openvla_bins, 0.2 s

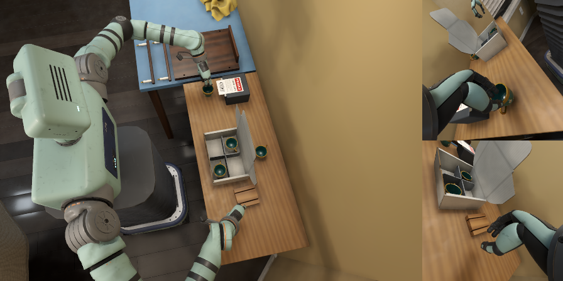R 85 269 960, 0 35 94, 69 -67 25, 21, tips 13 22 104, 18 56 105, 3 56 105. L -29 -271 1226, 1 35 94, -54 -79 30, 15, tips 12 -26 105, 18 -53 105, 3 -53 105. Base. Camera 1127, 0 -35 -94

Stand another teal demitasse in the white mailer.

128 128 128 128 128 128 68 128 128 128 128 128 128 128 128 128 128 132 140 128 126 129 47 128 128 128 128 128 128 128 128 128 128 128 128
